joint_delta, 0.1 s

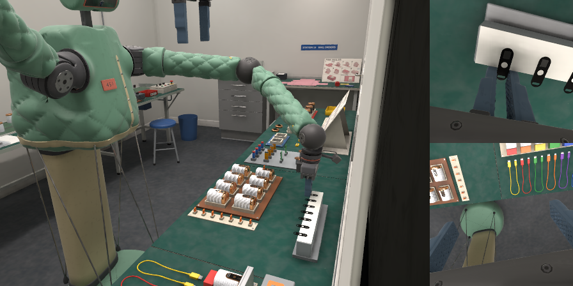R joints -19 131 31 105 129 -85 32, 675 -401 615, 0 0 -100, 0 -100 0, 110. L joints 86 17 -109 70 -87 70 -130, 914 5 70, 0 0 -100, -7 -100 0, 13. Torso joints 738. Camera 958 -1064 624, -33 89 -33, 94 34 -3

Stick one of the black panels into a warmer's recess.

L500500500500500500500497
